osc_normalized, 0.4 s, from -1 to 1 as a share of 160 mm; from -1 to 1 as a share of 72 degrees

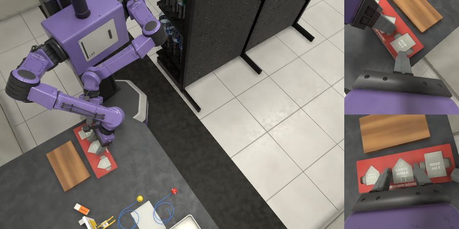R 464 -328 26, -13 -58 -81, -98 22 0, 62. L 349 -273 30, 39 -60 -70, -84 -55 0, 0. Camera 969 -377 1153, -30 32 -90, 70 71 2

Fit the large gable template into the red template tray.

[0.037, 0.063, 0.273, -0.020, 0.005, 0.057, -0.32, -0.002, 0.002, 0.031, 0.000, 0.000, 0.000, 1.00]
